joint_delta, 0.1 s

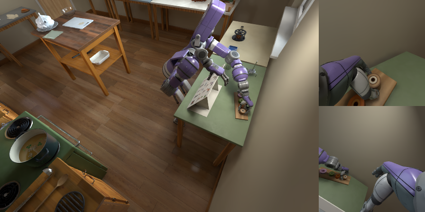R joints 144 87 -63 132 95 -96 45, 359 -307 383, 17 0 -98, 98 0 17, 96, tips 15 -12 123, 21 106 124, 4 106 125, -13 107 122. L joints 98 1 -92 58 56 -37 67, 619 -169 8, -8 -43 -90, -98 19 0, 25, tips 14 -18 124, 15 -72 125, 6 -44 70, -10 -40 62. Torso joints 427. Base. Camera 449 -1091 1119, -36 46 -81, 85 51 -8

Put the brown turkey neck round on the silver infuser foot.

R500499500500500500501500 L525532516556506464508485t500494499i501506499m500500498r500500499 B500500500
